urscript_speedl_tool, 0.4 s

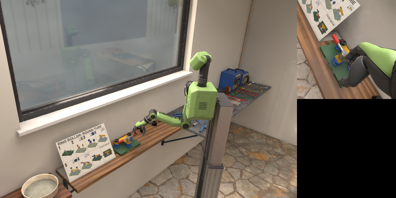R -28 1084 1740, 0 100 1, -99 0 17, 46, tips 15 16 124, 24 77 125, 7 78 125, -10 40 66. Base. Camera 1243, 2 40 92, 100 -5 0

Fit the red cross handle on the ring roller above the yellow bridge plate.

speedl(in_tool([-0.019, -0.188, -0.012, 0.05, -0.02, -0.03]), a=5)
rq_move(132)
set_thumb([0.000, 0.000, 0.000])
set_index([0.000, 0.000, 0.000])
set_middle([0.000, 0.000, 0.000])
set_ring([0.000, 0.000, 0.000])
set_base([0.000, 0.000, 0.000])
